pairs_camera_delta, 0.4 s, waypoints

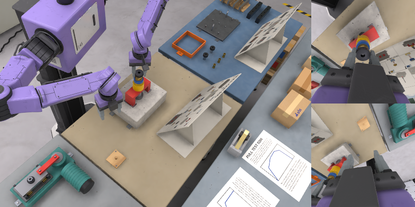R -183 35 1117, -9 56 82, -85 39 -35, 62. L -77 -143 1301, -8 56 82, 99 -4 13, 40. Base. Camera 1237, 8 -56 -82

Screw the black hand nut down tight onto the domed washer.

R: position x=+1 y=+0 z=+1 rotation rx=-0.2 ry=+0.3 rz=-0.2 | L: position x=+0 y=-1 z=-1 rotation rx=-4.5 ry=+30.5 rz=+44.6 grip=-10 | base forward=+0 left=+0 turn_left=+0.0
